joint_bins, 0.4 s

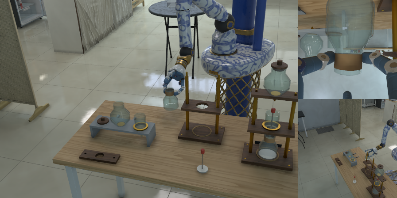R joints 24 42 17 135 -20 -55 -70, 583 8 171, 87 21 -45, 2 89 45, 76, tips 0 -29 145, 24 19 148, -68 39 147. Torso joints 508. Base. Camera 1726 935 957, -64 -60 -49, -66 75 -7

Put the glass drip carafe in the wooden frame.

109 144 131 142 113 107 110 108 128 128 128 128 128 128 128 128 128 128 128 128 128
